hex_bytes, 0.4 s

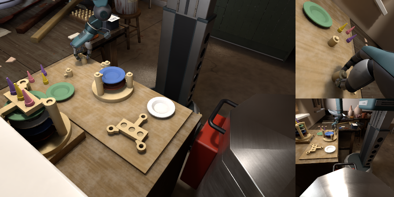R -281 530 809, -4 99 9, -91 0 -42, 11, tips 15 29 124, 15 66 125, 6 43 71. Camera 1294, 4 70 72, 100 -5 0

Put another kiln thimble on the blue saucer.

86C7A24DB808860814FFF800800800800800800800800800
